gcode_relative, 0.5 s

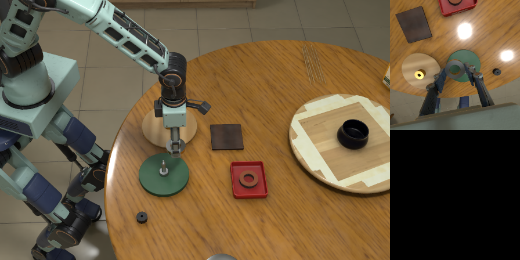R 482 6 126, 1 0 -100, 38 -93 0, 55. Base. Camera 786 -791 1224, -19 61 -77, 95 32 2

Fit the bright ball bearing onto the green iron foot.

G91 G1 X-21.1 Y-33.5 Z-44.9 A0.0 B0.0 C0.0 S45.5
